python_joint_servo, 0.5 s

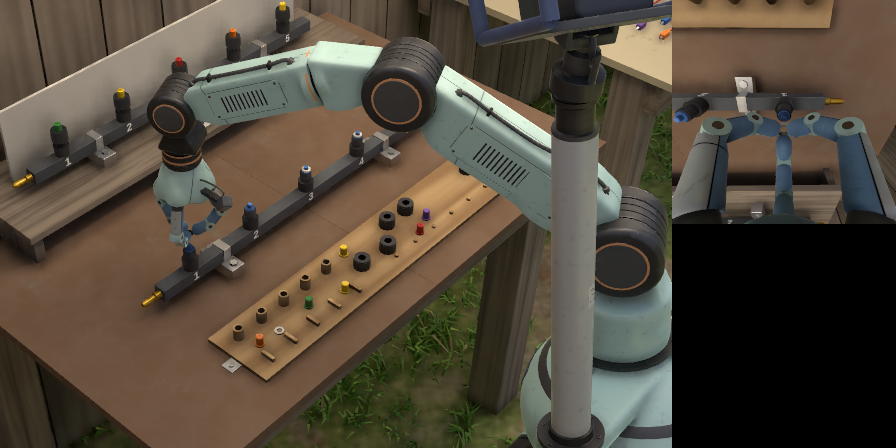R joints -26 46 58 -4 67 -33, 565 280 917, 0 1 -100, 50 87 1, 10, tips 0 -14 132, 11 6 132, -11 6 132. Torso joints 236. Base. Camera -495 1148 2109, 49 -57 -65, -75 -66 2
arm.servo_j([-0.449, 0.798, 1.019, -0.070, 1.171, -0.580])
arm.gripper.move(0.010)
arm.move_thumb(0.000, -0.014, 0.132)
arm.move_index(0.011, 0.006, 0.132)
arm.move_middle(-0.011, 0.006, 0.132)
torso.move(0.236)
base.move(0.000, 0.000, 0.000)

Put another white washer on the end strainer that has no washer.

arm.servo_j([-0.449, 0.817, 1.020, -0.070, 1.150, -0.579])
arm.gripper.move(0.000)
arm.move_thumb(0.000, -0.008, 0.128)
arm.move_index(0.003, 0.001, 0.127)
arm.move_middle(-0.005, 0.003, 0.128)
